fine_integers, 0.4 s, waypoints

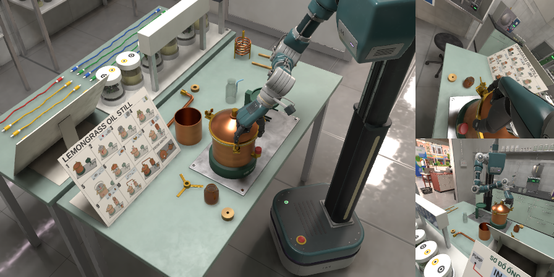R 427 99 224, -1 0 -100, 98 18 -1, 46, tips 15 7 125, 12 93 125, 6 43 74, -10 40 66, -21 40 60. Base. Camera 744 1029 1250, -13 -68 -73, -98 20 -1
42709,9877,22360,-20062,-24067,145,4567,1495,728,12471,1195,9268,12463,632,4322,7435,-980,4025,6649,-2063,3954,5987,0,0,0

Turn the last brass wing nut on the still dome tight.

42456,12051,22333,-20078,-24026,37,3989,1499,799,12471,1501,8092,12494,632,4323,7446,-991,4020,6553,-2068,3873,6010,-67,-38,0
